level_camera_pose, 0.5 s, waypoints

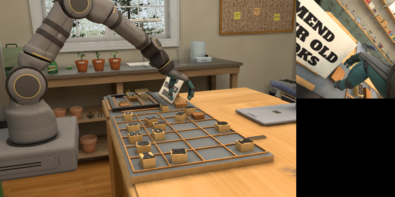R 114 240 1006, 0 100 0, 100 0 8, 53, tips 13 7 105, 17 72 105, 3 72 106. Base. Camera 297, -1 23 97, 100 4 0
R528560502500600500600500508053t500500500i500500500m500500500 B500500500

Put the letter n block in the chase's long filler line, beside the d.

R528565502500600500600500508053
